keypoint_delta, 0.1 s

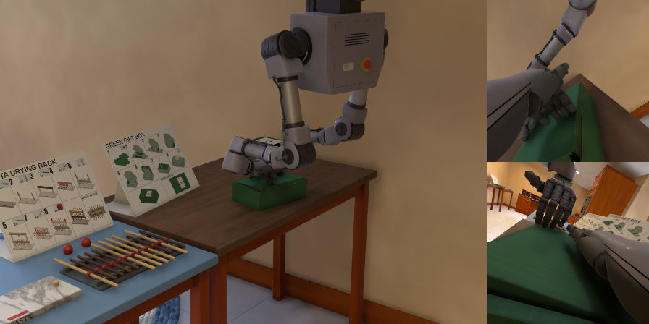R 116 865 2579, -23 86 -46, -78 -44 -43, 29, tips 55 104 74, 30 144 97, 5 153 102, -19 138 105, -44 122 85. L 107 807 2462, 38 86 34, -57 50 -65, 0, tips 55 -104 74, 21 -55 125, 5 -55 126, -11 -55 122, -29 -52 110. Base. Camera 1707, 0 28 96, 100 0 0

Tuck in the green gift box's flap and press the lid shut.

R500491499501500501501500501t500500500i500500500m500500500r500499501l500500500 L501515500496503497501499503t500500500i500499500m500500499r500500500l500500500 B500500500
